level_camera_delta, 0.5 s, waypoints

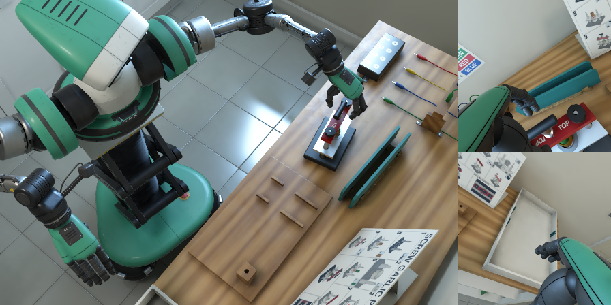R -318 1054 356, 0 100 0, 65 0 -76, 96, tips 15 -12 123, 21 106 124, 4 106 125, -13 107 122, -28 104 102. L 303 1144 810, 1 100 -1, -85 1 52, 54, tips 15 -13 124, 24 -81 125, 7 -81 125, -10 -41 64, -22 -40 58. Base. Camera 2223, -1 86 50, 100 2 0

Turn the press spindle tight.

R500500500 L497503498t500500500i500500500m500500500r500501502l501500502 B500500500
